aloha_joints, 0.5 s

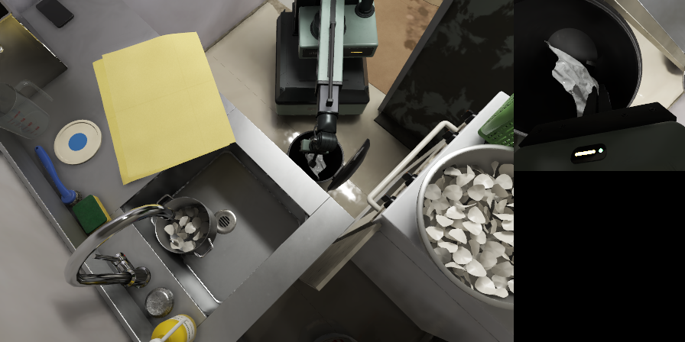R joints 4 93 -13 -102 -1, 605 -97 327, -22 -21 -95, -5 -97 22, 2. Torso joints 71. Camera 1112 -203 1643, -30 -8 -95, -3 100 -8
[0.072, 0.093, -0.229, -1.776, -0.021, 0.01, 0.071]

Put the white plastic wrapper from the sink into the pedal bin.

[0.072, 0.093, -0.228, -1.776, -0.022, 0.38, 0.071]
